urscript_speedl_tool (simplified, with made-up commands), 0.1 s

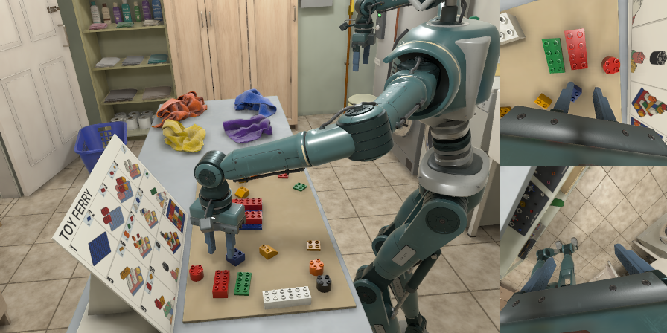R 404 395 1536, 0 100 0, 52 0 85, 110. L -97 585 708, -1 100 1, -93 -1 37, 37. Base. Camera 644, -3 47 88, 100 5 0

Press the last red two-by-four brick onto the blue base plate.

right: speedl(in_tool([0.000, 0.000, 0.000, 0.00, 0.00, 0.00]), a=5)
right: rq_move(0)
left: speedl(in_tool([0.121, -0.031, 0.006, 0.04, 0.00, -0.72]), a=5)
left: rq_move(170)
set_base([0.000, 0.000, 0.00])
